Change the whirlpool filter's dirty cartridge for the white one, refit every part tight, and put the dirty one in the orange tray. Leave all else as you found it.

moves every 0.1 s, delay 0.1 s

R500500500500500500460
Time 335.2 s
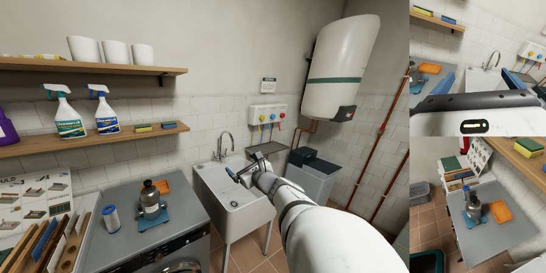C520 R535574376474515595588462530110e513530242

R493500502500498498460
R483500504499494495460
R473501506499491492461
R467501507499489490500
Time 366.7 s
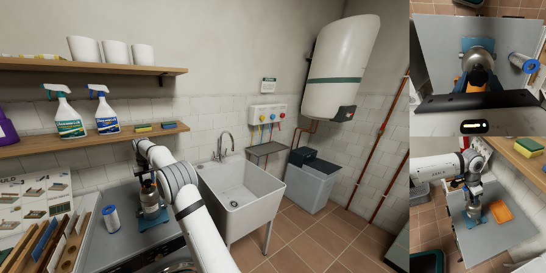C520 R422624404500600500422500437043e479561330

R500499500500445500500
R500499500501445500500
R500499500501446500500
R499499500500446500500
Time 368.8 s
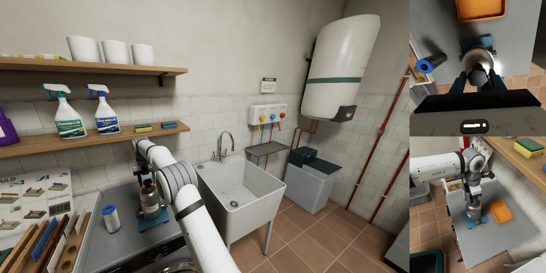C520 R422624404500600500592500538053e478562330

R500500499500522500500
R500500500500541500500
R501500500500550500500
R501500500500552500500
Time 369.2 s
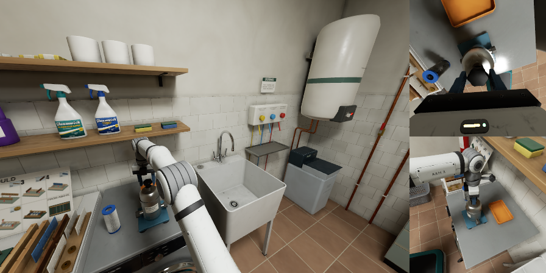C520 R422624404500600500600500507053e478562330

R500499499500552500500
R500500500500551500500
R500500500500551500500
R500500500500552500500
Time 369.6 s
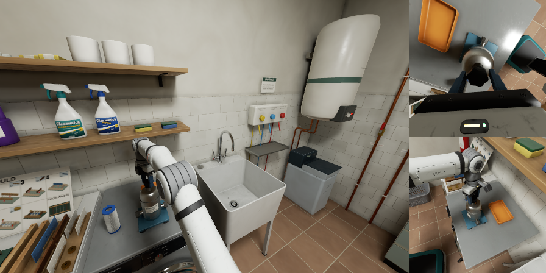C520 R422624404500600500576500435053e478562330

R500499500500552500500
R500500500500552500500
R500500500500552500500
R500499499500551500500
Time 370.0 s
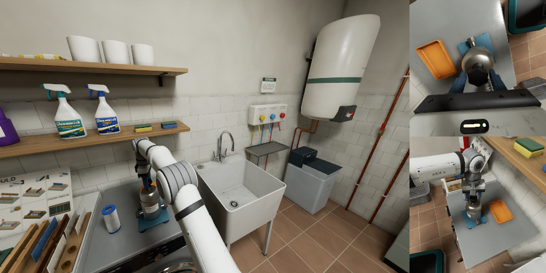C520 R422624404500600500507500400053e478562330

R500499499500551500500
R500500500500552500500
R500500500500552500500
R500500500500551500500
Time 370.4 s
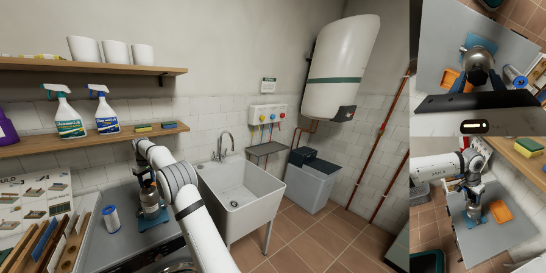C520 R422624404500600500434500425053e478562330

R500500500500551500500
R500500500500552500500
R501500500500552500500
R501499499500552501500
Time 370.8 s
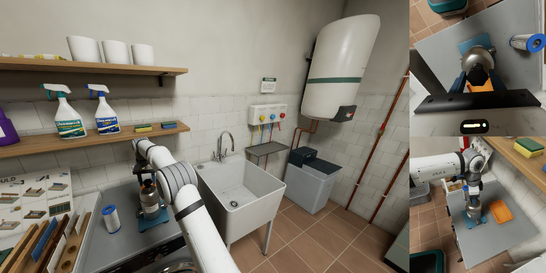C520 R422624404500600500400500503053e478562330

R500499499500552501500
R500499500500551500500
R500500500500551500500
R500500500500548500500
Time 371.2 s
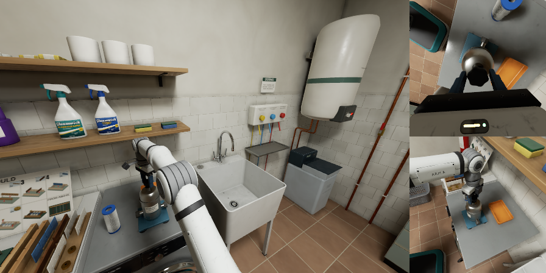C520 R422624404500600500431500573053e479561330

R500500500500530500500
hold
hold
R500499499500500500500
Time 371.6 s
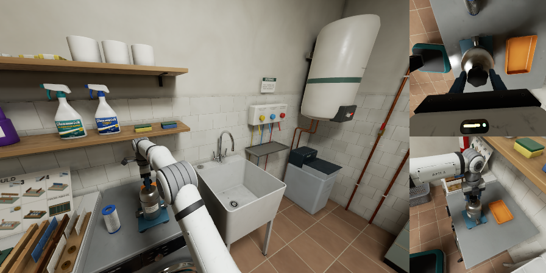C520 R422624404500600500462500592053e478562330

hold
hold
R500500500500500500460
R500500500500500500460
R500500500500500500460
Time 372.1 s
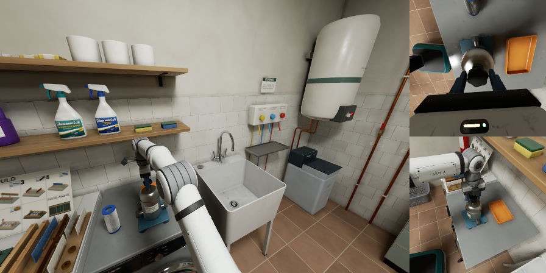C520 R422624404500600500462500592046e478562330

R500499500500500500460
R500499500500496500490
R500499500500478500490
R500499500500459500490
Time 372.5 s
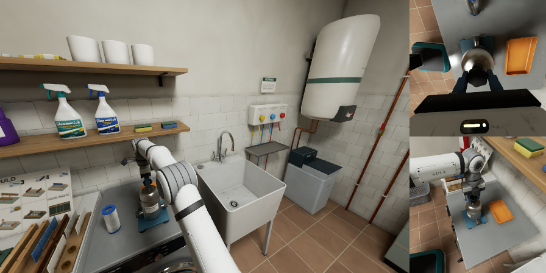C520 R422624404500600500456500590043e478562330

R500499500500450500500
R500499500500448500500
R500499500500448500500
R500499501500449500500
